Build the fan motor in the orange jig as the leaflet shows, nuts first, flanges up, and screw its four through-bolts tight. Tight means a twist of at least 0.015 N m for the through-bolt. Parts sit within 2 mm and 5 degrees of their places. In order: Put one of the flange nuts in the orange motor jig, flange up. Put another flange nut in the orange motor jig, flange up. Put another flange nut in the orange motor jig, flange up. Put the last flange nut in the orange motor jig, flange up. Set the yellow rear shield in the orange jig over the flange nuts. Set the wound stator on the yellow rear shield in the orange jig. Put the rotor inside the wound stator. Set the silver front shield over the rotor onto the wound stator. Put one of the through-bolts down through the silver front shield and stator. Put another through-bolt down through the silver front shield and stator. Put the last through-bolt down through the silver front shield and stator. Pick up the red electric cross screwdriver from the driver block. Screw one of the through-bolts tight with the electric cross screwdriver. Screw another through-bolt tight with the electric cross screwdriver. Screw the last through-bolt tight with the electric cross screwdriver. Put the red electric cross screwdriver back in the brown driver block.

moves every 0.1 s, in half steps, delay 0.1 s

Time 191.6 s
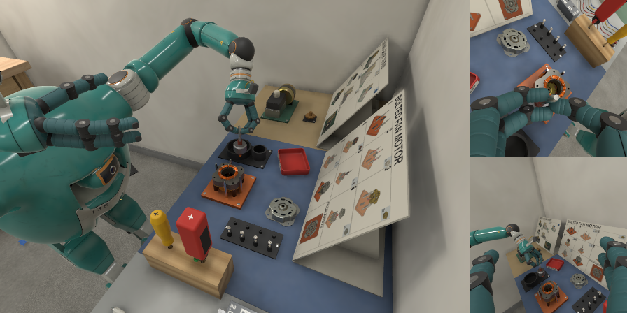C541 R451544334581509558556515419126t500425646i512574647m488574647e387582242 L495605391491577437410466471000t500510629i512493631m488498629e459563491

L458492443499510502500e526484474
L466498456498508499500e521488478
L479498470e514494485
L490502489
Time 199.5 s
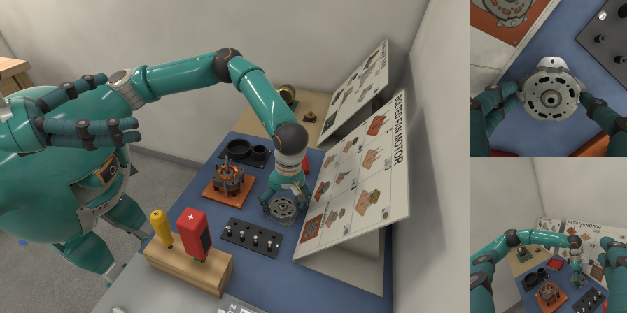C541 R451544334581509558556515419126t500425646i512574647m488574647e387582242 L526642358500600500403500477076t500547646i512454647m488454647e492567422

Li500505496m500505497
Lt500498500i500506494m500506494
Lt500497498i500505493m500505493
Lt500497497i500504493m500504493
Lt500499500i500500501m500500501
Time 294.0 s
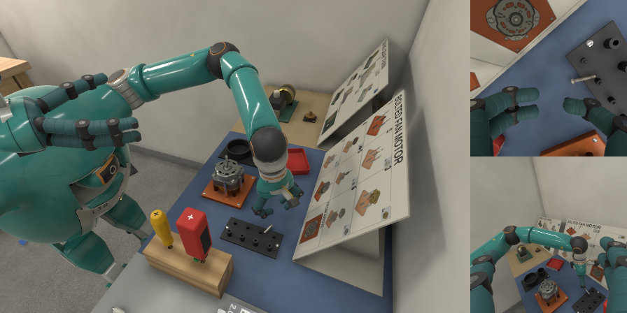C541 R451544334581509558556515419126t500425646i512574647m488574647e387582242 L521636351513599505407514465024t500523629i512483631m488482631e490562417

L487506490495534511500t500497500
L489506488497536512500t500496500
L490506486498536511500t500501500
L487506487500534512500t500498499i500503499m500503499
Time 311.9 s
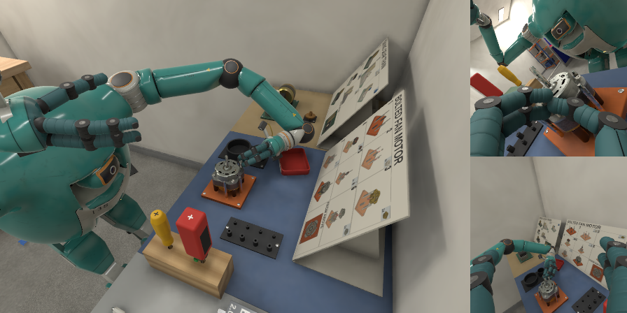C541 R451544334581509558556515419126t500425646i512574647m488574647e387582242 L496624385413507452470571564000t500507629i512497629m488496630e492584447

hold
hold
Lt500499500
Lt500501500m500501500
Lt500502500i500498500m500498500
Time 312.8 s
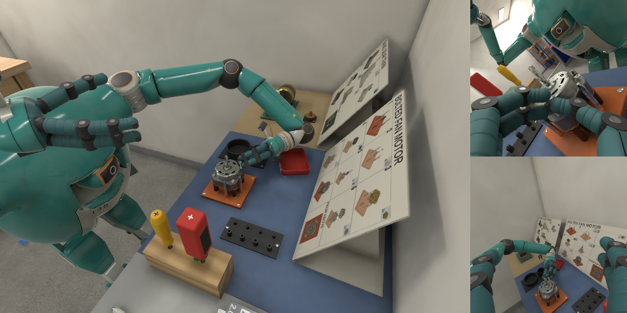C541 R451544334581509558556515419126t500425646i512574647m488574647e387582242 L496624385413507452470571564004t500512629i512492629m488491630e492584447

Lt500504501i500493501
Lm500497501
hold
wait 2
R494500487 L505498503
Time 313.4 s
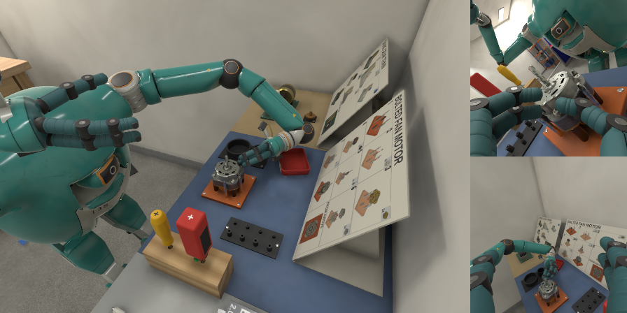C541 R451544334581509558556515419126t500425646i512574647m488574647e387582242 L496624385413507452470571564014t500516630i512485630m488485631e492584447

R487500471 L513492506
R481500458 L516484508
R480500450 L516476508498500496500e499486497
R478502441 L511470509487494480500e493466522
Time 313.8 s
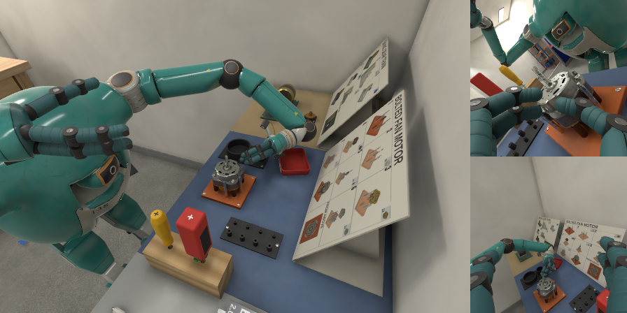C541 R449544329581509558556515419126t500425646i512574647m488574647e382586240 L498623386413507452470571564014t500516630i512485630m488485631e492584446

R475502438 L504466509477490462500
R472500435 L500460512472488447500
R471500437 L499458509471490440500
R475500442e499546506 L497456505471494433500
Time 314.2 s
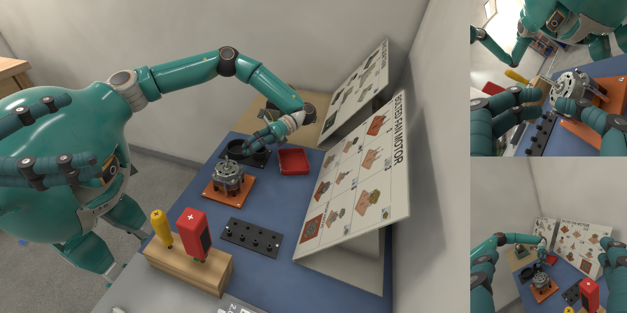C541 R444544316581509558557515419126t500425646i512574647m488574647e376598240 L500616388419520445487585551014t500516630i512485630m488485631e488574456

R479500447 L494454499472498428500
R483500456 L489456488475502426500
R486500465 L484460483479504428500
R491500480 L489474488487504452500
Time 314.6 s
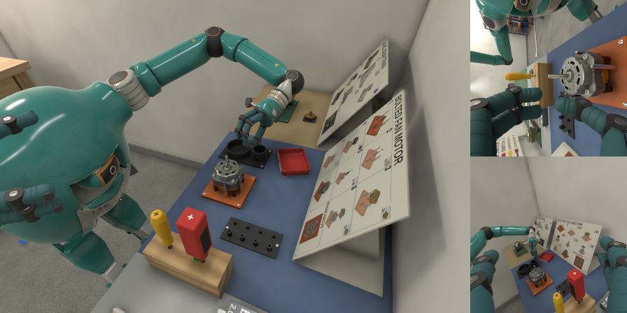C541 R438544303581509558557515419126t500425646i512574647m488574647e375607241 L499606386441549436539587531014t500516630i512485630m488485631e476563473

L498490496
hold
hold
hold
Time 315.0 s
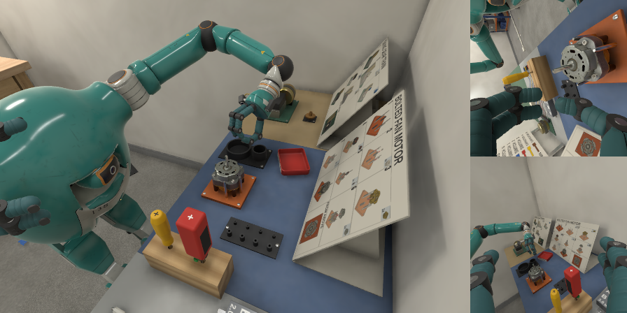C541 R438544302581509558556515419126t500425646i512574647m488574647e375607241 L498604385448555435551581527014t500516630i512485630m488485631e475562475

L500500500500500500500t500507506i500493506m500493506
L500500500t500525516i500475516m500475516
Lt500545517i500460517m500460517
Lt500549509i500454510m500453510
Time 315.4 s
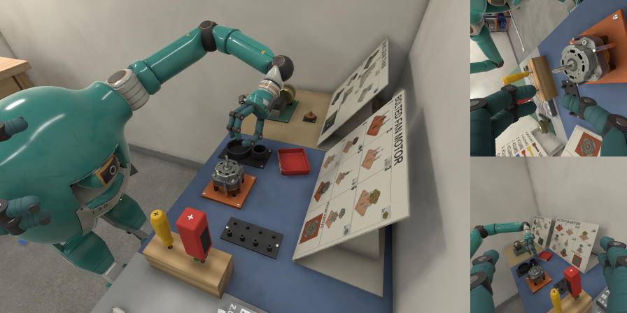C541 R438544302581509558556515419126t500425646i512574647m488574647e375607241 L498604385448555435551581527058t500539645i512463645m488464646e475562475

Lt500533501m500467502
Lt500519497i500481498m500480497
Li500489498m500490498
hold
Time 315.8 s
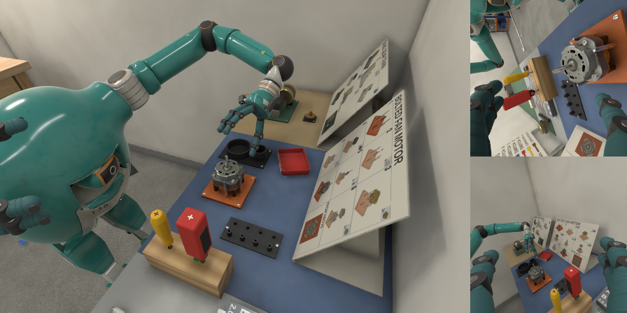C541 R438544302581509558556515419126t500425646i512574647m488574647e375607241 L498604385448555435551581527126t500574646i512429647m488429647e475562475

hold
L489484484495510466500t500495500i500505500m500504500e485480509
L476468466489518430500t500487500i500512500m500512500
L469460455491526416500i500512500
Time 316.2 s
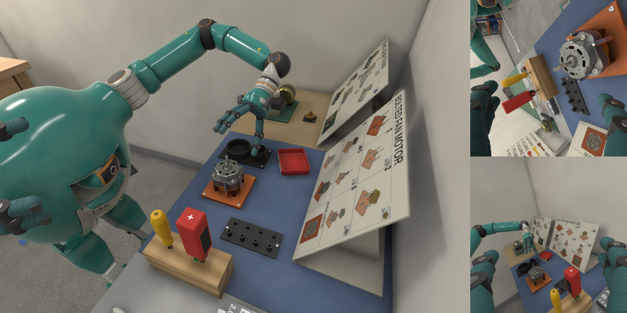C541 R438544302581509558556515419126t500425646i512574647m488574647e375607241 L497602383455561435565572522126t500572646i512429647m488429647e474560475

L471462452494532419500t500490499i500511499m500510499
L472466447499538422500t500493500i500511500m500510500
L472470447502542426500t500494500i500511500m500511500
L472472447504544429500t500495500i500512500m500512500e508462465
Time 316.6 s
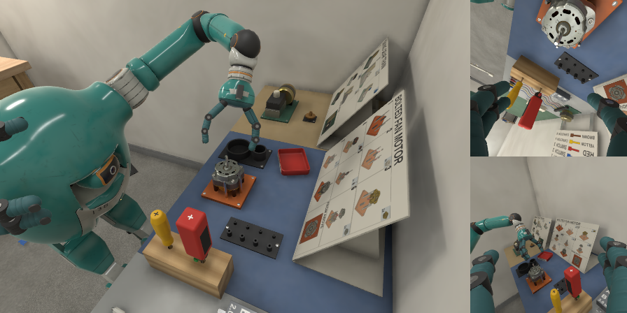C541 R438544302581509558556515419126t500425646i512574647m488574647e375607241 L491595372482579441598522499098t500559645i512444647m488443647e471555476

L470476446505548432500t500494500i500512500m500511500e509460459
L470478446505550435500t500493500i500512500m500511500e510462454
L470482446507552436500t500492500i500505500m500510500e513472452
L467484447507550436500t500491500i500505500m500505500e517480450
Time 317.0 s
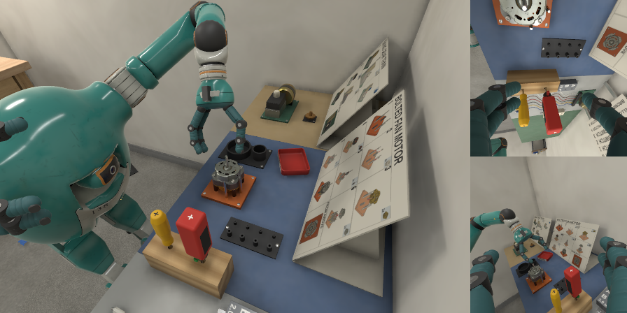C541 R438544302581509558556515419126t500425646i512574647m488574647e375607241 L485589361504585447589473464077t500552646i512458647m488457647e473547467

L464486447507548436500t500491500i500503500m500504500e516480448
L463488446508548434500t500496500i500501500m500501500e514480443
L462490448511546434500t500495500i500507499m500508499e512478435
L459492449514540431500t500497500i500501500m500501500e514478421
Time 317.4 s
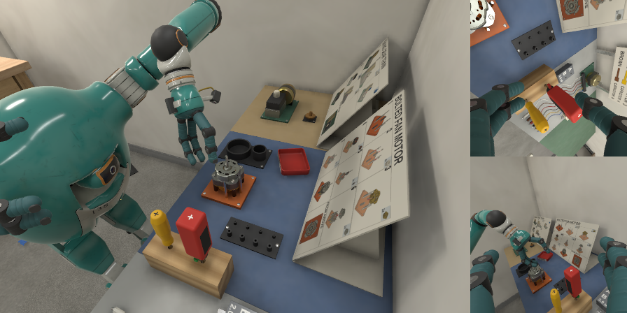C541 R438544302581509558556515419126t500425646i512574647m488574647e375607241 L477586348528580447542440432064t500543646i512461647m488462647e477541452

L458492450517536428500t500492499i500506499m500506499e509472406
L461498450521532428500t500498500i500498500m500497500e505478390
L464500452524528430500m500498500e501486378
L469506452530522434500e492492368
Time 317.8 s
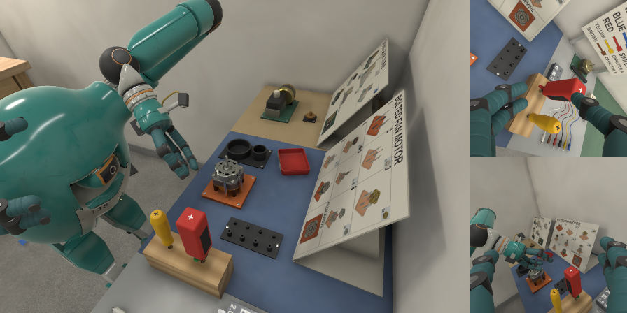C541 R438544302581509558556515419126t500425646i512574647m488574647e375607241 L470585338552568448497441419057t500538645i512464646m488464646e478537435

L472508454531518435500e477492366
L477512457534512438500e460486374
R500500500 L483514459536508442500
L490516463536504449500
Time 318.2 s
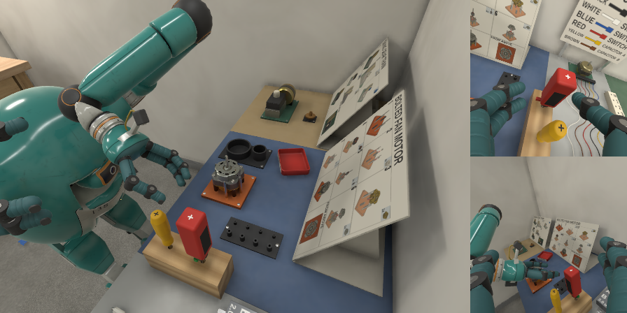C541 R438544302581509558556515419126t500425646i512574647m488574647e375607241 L465587328576548457463477410060t500539646i512462646m488463646e471534401

L495518466534502457500
L500518469520500475500
L502518473506500490500
L502510485
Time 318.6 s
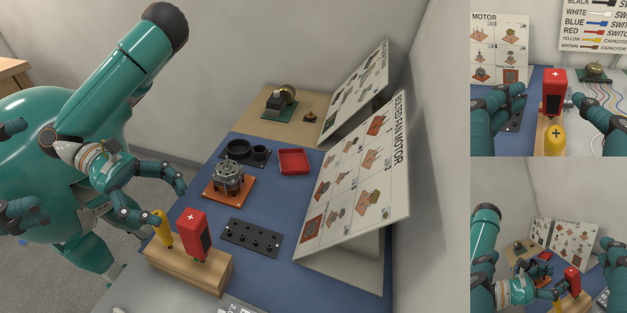C541 R438544302581509558556515419126t500425646i512574647m488574647e375607241 L464590321585537463460500408060t500539646i512462646m488463646e463534388

hold
hold
L512508491
L528516482502500501500
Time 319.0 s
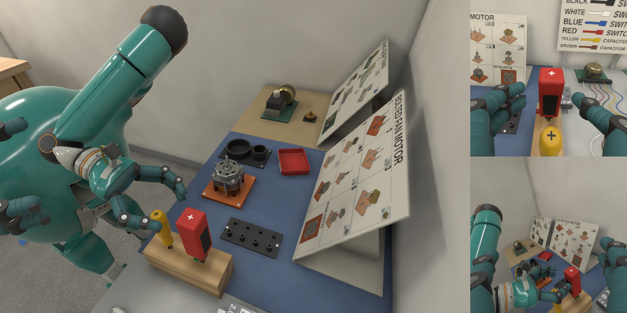C541 R438544302581509558556515419126t500425646i512574647m488574647e375607241 L465591320585537463460500408060t500539646i512462646m488463646e463535387

L533518481
L532514482
L530514486
L528512489
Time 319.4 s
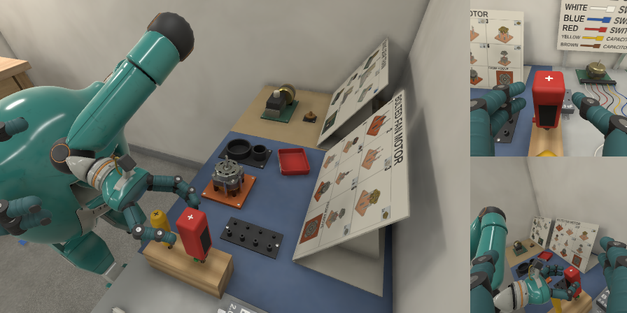C541 R438544302581509558556515419126t500425646i512574647m488574647e375607241 L472595316585538463460500408060t500539646i512462646m488463646e466538387

L516506493
L506502499
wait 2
Lt500495500i500505500m500505500
hold
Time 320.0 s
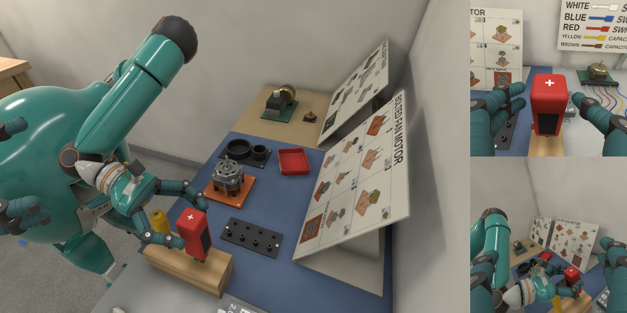C541 R438544302581509558556515419126t500425646i512574647m488574647e375607241 L474596315585538463460500408060t500539646i512462646m488463646e467539387

Lt500495500m500505500
Lt500495500i500505500m500505500
Lt500495500i500505500m500505500
Lt500495500m500505500
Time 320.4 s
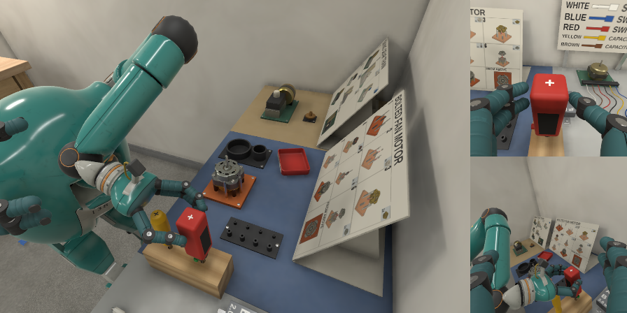C541 R438544302581509558556515419126t500425646i512574647m488574647e375607241 L474596315585538463460500408048t500533646i512468646m488469647e467539387

Lt500495500i500504500m500505500
Lt500495500i500505500m500505500
Lt500499500m500505500
Lt500499500i500500501m500501500
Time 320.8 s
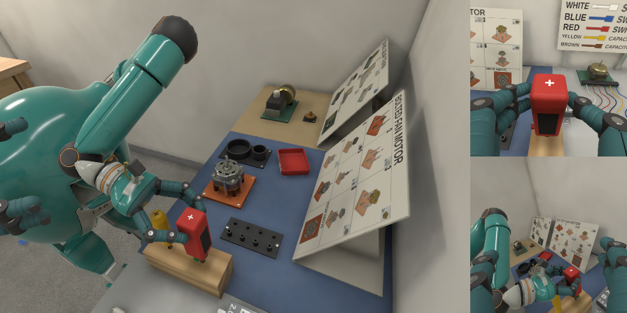C541 R438544302581509558556515419126t500425646i512574647m488574647e375607241 L474596315585538463460500408040t500529646i512473647m488473647e467539387

Lt500486496i500508498m500509497
Lt500473490i500517495m500518494
Lt500466484i500525491m500526490
hold
Li500526490m500527490
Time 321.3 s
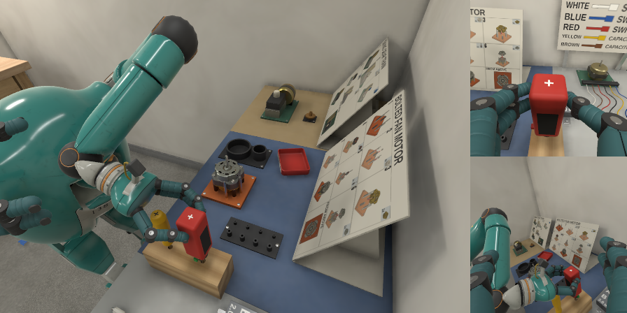C541 R438544302581509558556515419126t500425646i512574647m488574647e375607241 L475596315585538463460500408036t500526645i512473646m488473646e467539387

Lt500468486i500526491
hold
hold
L500476500e494482510
L500452500e492470521
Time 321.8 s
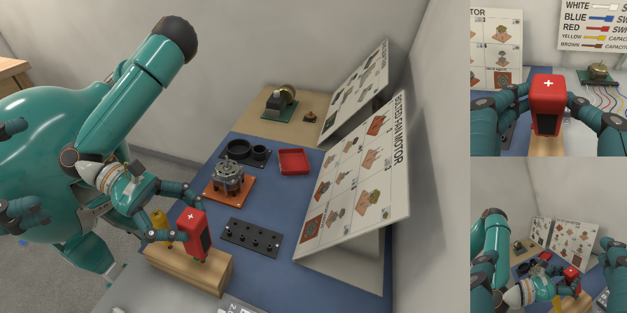C541 R438544302581509558556515419126t500425646i512574647m488574647e375607241 L474596315585538463460500408035t500526645i512473646m488473646e467539387

L500430500e491464530
L499424502500502500500
L500432512500508500500e510480544
L501450524500516500500e532500558
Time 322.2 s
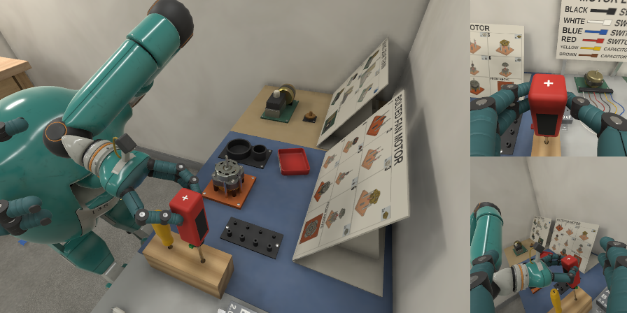C541 R438544302581509558556515419126t500425646i512574647m488574647e375607241 L474580316584538461458500409035t500526645i512473646m488473646e467532396

L505476538500526500500e549514580
L505490548500536500500e560530601
L506494555500540500500e556532618
L505496557500540500500e541530627
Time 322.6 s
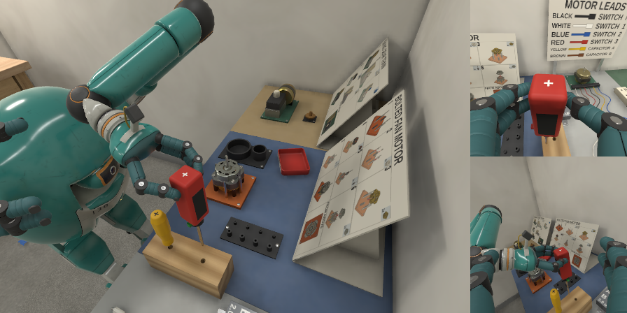C541 R438544302581509558556515419126t500425646i512574647m488574647e375607241 L475576324574538445440500420035t500526645i512473646m488473646e475535410

L504498554500540500500e526530636
L503498552500538500500e514534636
L504496543500530500500e501528612
L503498530500522500500e496522582
